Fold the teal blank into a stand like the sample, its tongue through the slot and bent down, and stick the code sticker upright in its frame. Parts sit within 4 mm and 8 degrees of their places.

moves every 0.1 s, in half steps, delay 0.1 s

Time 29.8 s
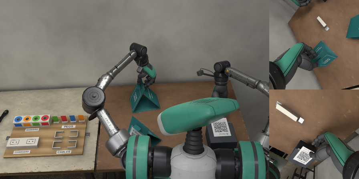C543 R583793511495544410499590544027t515527624i521568625m504568625r488568622l472570609e635743476 L494779551456589509410456497018t515470624i521439626m504437625r488436622l473434609e445735484

R500506468t500504500i500496500m500496500r500495500l500495500 Lt500496500i500507499m500505500r500506500l500505500
R501504473t500504500i500496500m500496500r500495500l500495500 Lt500496500i500507499m500505500r500506500l500505500
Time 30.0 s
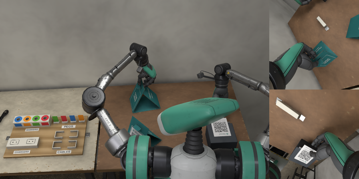C543 R583794508494543410500590543021t515530624i521565625m504566625r488564622l472566609e637743475 L494779551456589509410456497011t515468624i521443626m504440625r488440622l473437609e445735484

R501502482t500504500i500496500m500496500r500495500l500495500 Lt500496500i500505500m500505500r500506500l500505500
R500500491t500505500i500495500m500496500r500495500l500495500 Lt500496500m500505500r500506500l500505500
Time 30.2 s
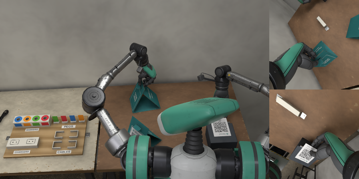C543 R583794505494543410500590543017t515532625i521563625m504563625r488561622l472563609e639744473 L494779551456589509410456497005t515465624i521447625m504443626r488444622l472441609e445735484

Rt500505500i500495500m500496500r500495500l500495500 Lt500495500m500505500r500505500l500505500
Rt500505500i500495500m500496500r500494500l500495500 Lt500498499i500503499m500501499r500505500l500506500
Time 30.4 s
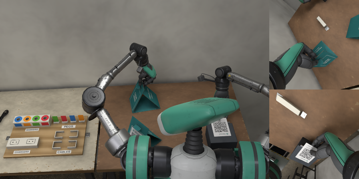C543 R583794504494543410500590543011t515535625i521560625m504561625r488558622l472560609e640744473 L494779551456589509410456497001t515464625i521448626m504446626r488447622l472444609e445735484

R500500500t500505500i500495500m500496500r500494500l500495500 L500500500t500492497i499506498m500501499r500505500l500507500
Rt500505500i500495500m500496500l500495500 Lt501487495i499509496m500501498
